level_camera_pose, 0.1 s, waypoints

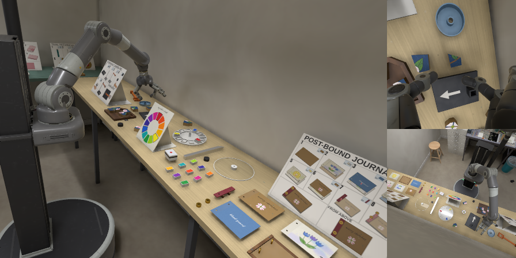R -278 517 1675, 12 97 21, 94 -18 28, 52, tips 0 -43 170, 30 125 157, 0 32 160, -30 124 157. Base. Camera 625, 5 40 92, 99 -12 0
R431629669512597521594482528052t500500500i500500500m500500500r500500500 B500500500

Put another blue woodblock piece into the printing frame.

R435631675508599511592488538041t500506497i500497503m500495499r500497502 B500500501
